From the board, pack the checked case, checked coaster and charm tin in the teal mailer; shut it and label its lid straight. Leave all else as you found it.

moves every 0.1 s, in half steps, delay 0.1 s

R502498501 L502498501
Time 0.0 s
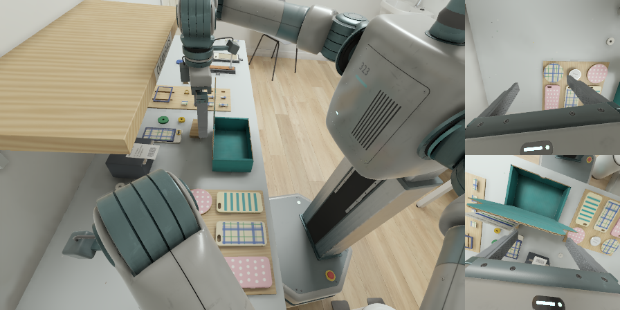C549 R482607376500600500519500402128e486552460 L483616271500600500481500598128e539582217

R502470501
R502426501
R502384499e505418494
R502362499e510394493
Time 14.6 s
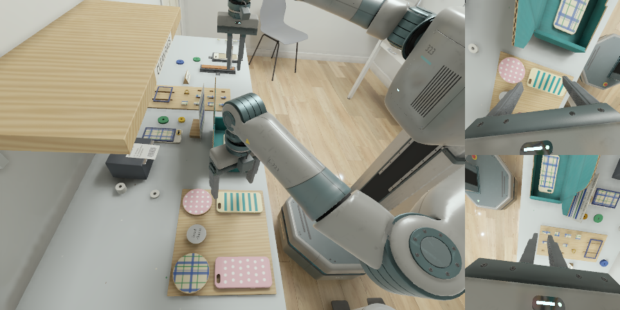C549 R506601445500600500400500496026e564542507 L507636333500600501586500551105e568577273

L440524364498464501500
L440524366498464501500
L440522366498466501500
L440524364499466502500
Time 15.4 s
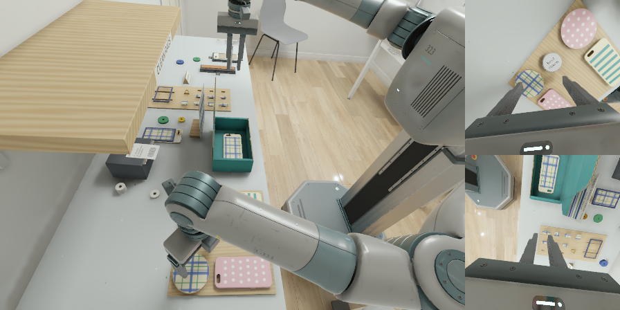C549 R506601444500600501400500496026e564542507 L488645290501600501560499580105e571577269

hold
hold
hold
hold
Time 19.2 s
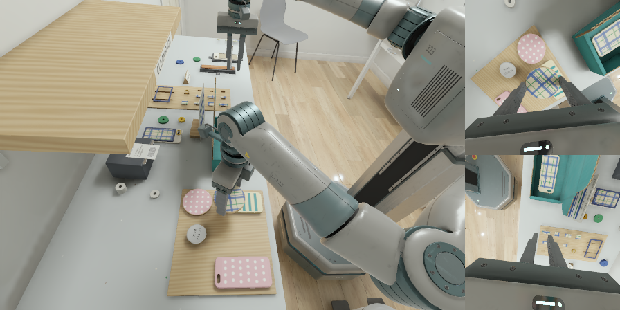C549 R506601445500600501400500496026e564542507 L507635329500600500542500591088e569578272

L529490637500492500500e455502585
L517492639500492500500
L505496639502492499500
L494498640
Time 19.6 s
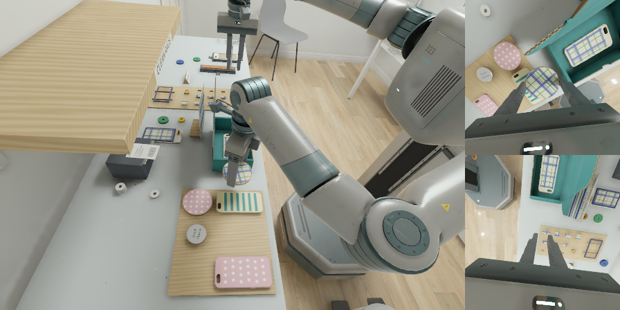C549 R506601445500600501400500496026e564542507 L512633351500600499538501593088e562579284

L490498639502494501500
L488498640501494502500
L487498638501492502500
L488500631
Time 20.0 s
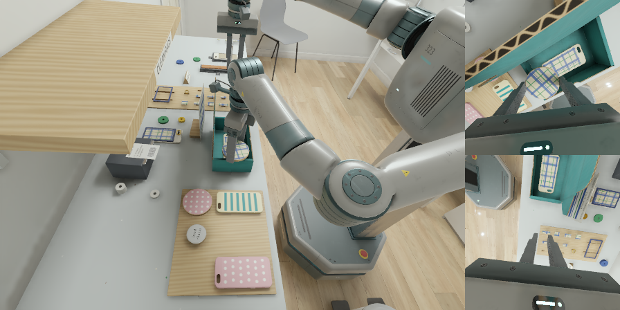C549 R506601445500600500400500496026e564542507 L510633373500600500534500594088e556579302

L491498595
L497498553501498502500
hold
hold
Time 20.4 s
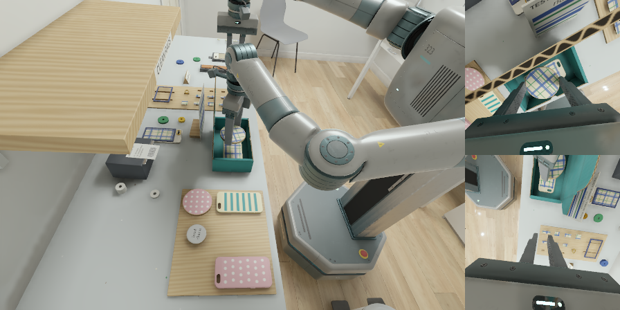C549 R506601445500600500400500496026e564542507 L508633390500600500532500595088e552579318

hold
L502498499
hold
hold
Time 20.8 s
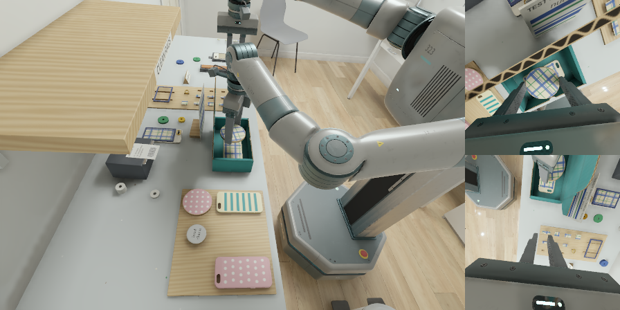C549 R506601445500600500400500496026e564542507 L508633391500600500531500595088e552579319

L503498497
L503498495
hold
hold
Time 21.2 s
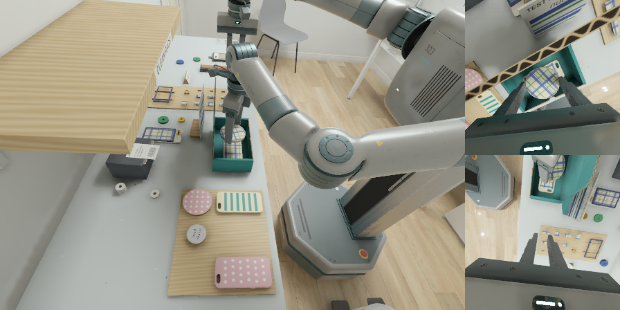C549 R506601445500600500400500496026e564542507 L508634391500600500531500595088e552579319

hold
L501526498e502510501
L501552498e505524503
L501576498e507534504
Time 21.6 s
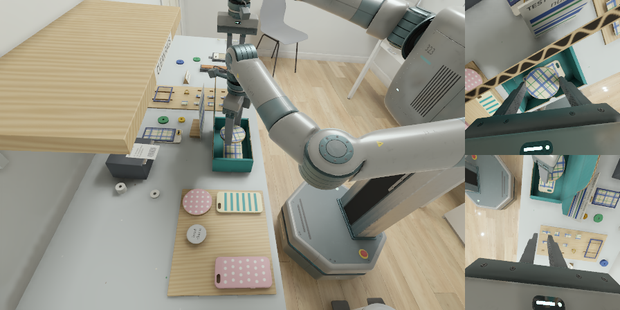C549 R506601445500600500400500496026e564542507 L508635391500600500531500595088e552579319

L499580498e510542505
L499568498
L501548498
L501526498
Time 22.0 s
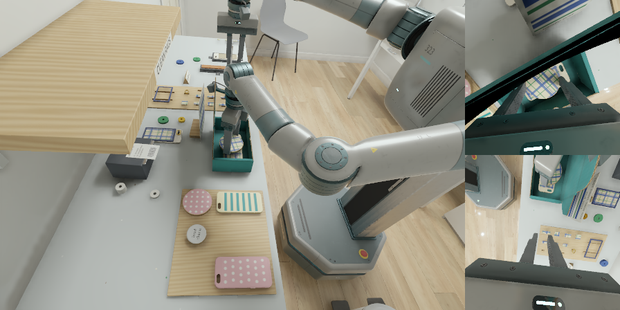C549 R506601445500600500400500496026e564543507 L508646391500600500531500595088e554585319

hold
hold
hold
hold
L504498499500500500510
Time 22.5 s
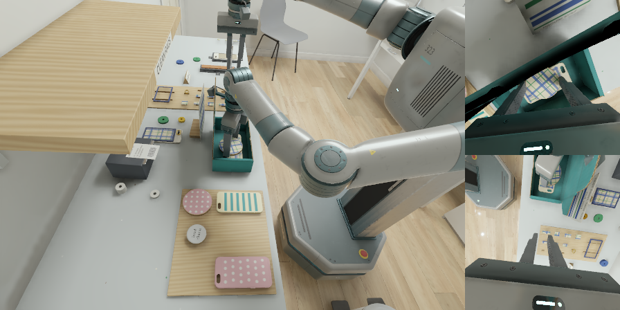C549 R506601445500600500400500496026e564542507 L508650390500600500531500595088e554587319

L504498499500500500509
hold
hold
L502492499
L506456498
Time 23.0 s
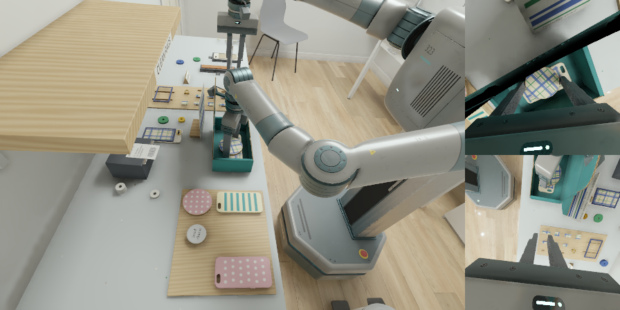C549 R506601445500600500400500496026e564543507 L508650391500600500531500595097e554587319

L509418495500500500497
L513396475500506500500
L516402449500512500494
L518434415500520500500
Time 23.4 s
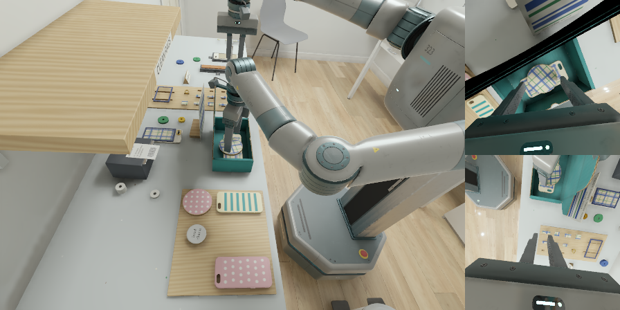C549 R506601445500600500400500496026e564543507 L509641390499600500532500595094e553582318

L516464388500528500494e515482399
L515490372499532498500e524492388
L513498364499534498495e532492384
L511504363499534498500
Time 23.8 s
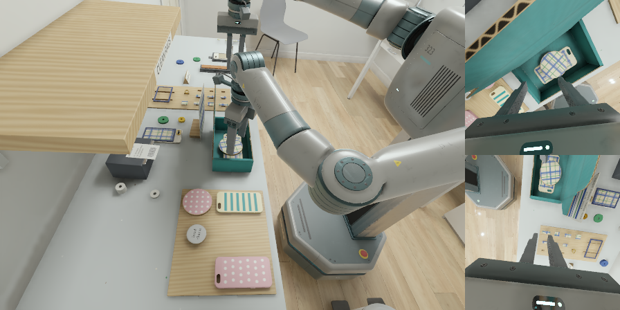C549 R506601445500600500400500496026e564542507 L511633377499600500542500591082e555579303

L506506362499536498500
L494510364499538498500
L479514368500540500497
L462520374500542500500
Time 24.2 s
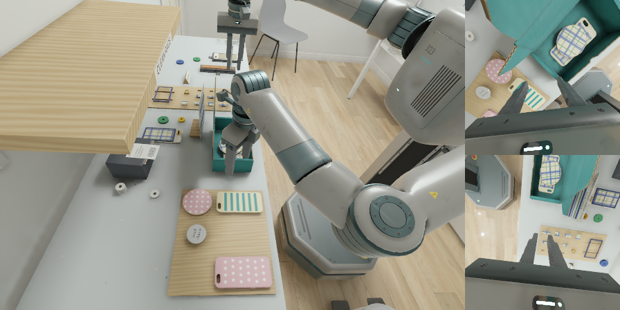C549 R506601445500600500400500496026e564542507 L512634353500600500561500579077e562578285

L446524378500544500500
L435526384498544501500
L428528388498544501500
L425528391499544502500
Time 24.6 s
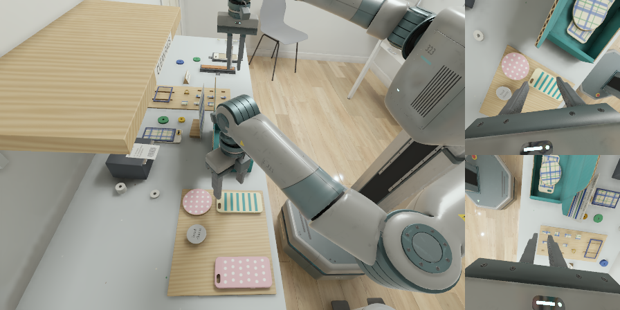C549 R506601445500600500400500496026e564542507 L506637336501600501576499565074e566578275

L424528389499546502500
L424528389499546502500
L428526394499542502500
L448518424499530502500
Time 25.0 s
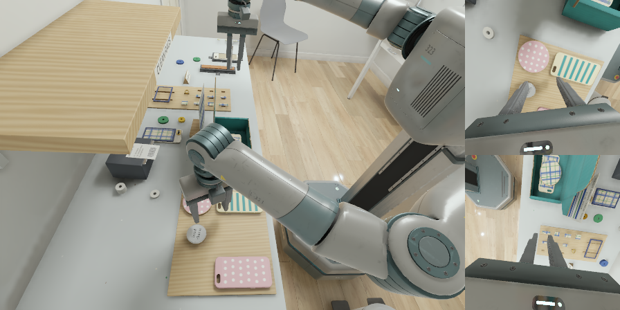C549 R506601445500600500400500496026e564542507 L492642316501600500591499542074e567577275

L473510458499518502500
hold
L499498496
hold
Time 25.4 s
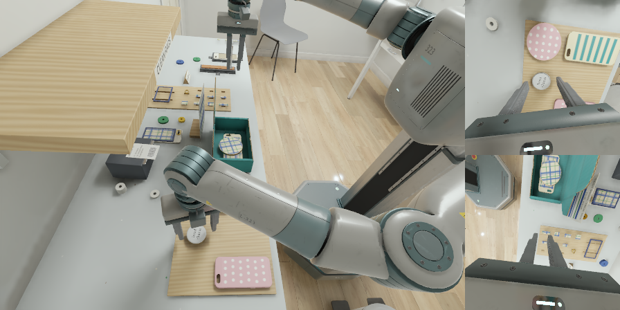C549 R506601445500600501400500496026e564542507 L486645306500600500596499529074e566576276

hold
L499514498
L498530499e494508514
L499536498
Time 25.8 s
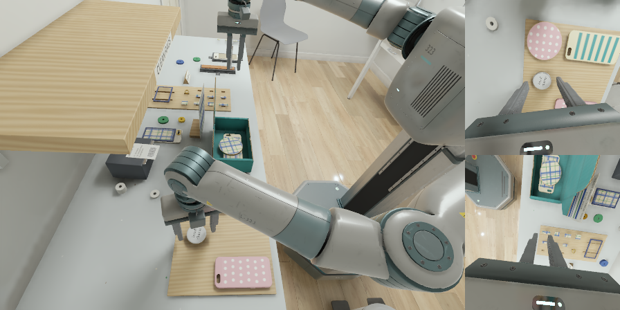C549 R506601445500600500400500496026e564542507 L485646306500600500596500529074e566577276

L499530498
hold
hold
hold
